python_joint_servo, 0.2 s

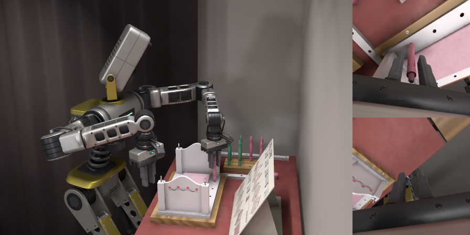R joints 120 68 -102 101 -76 102 -130, 411 -350 282, 0 1 -100, -28 -96 -1, 21. L joints 94 43 -101 105 90 -82 32, 432 167 122, 0 0 -100, -51 -86 0, 26. Torso joints 368. Base. Camera 1107 -1484 951, -43 84 -32, 89 45 -3
right.servo_j([2.086, 1.179, -1.787, 1.756, -1.320, 1.787, -2.271])
right.gripper.move(0.021)
left.servo_j([1.636, 0.747, -1.754, 1.838, 1.579, -1.423, 0.556])
left.gripper.move(0.026)
torso.move(0.368)
base.move(0.000, 0.000, 0.000)

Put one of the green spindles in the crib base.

left.servo_j([1.657, 0.751, -1.738, 1.843, 1.601, -1.449, 0.555])
